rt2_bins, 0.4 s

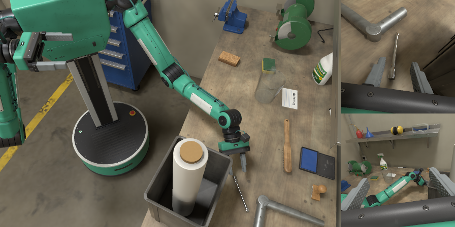R 456 -27 551, 33 94 -7, 95 -32 3, 110. L 845 415 87, 77 -17 -62, -21 -98 0, 46. Camera 1084 18 1046, -51 23 -83, 41 91 0

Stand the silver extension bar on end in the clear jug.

0 128 128 128 128 128 128 0 129 129 121 127 127 130 149
